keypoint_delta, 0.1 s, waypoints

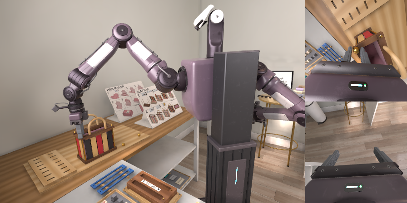R 710 547 1197, 48 73 49, 71 0 -70, 110. L -366 371 789, 0 100 0, -17 0 99, 26. Base. Camera 542, -2 27 96, 100 6 0

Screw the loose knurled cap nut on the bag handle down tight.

R500500500499500500500500501 L501500500472501483526501515 B501501500
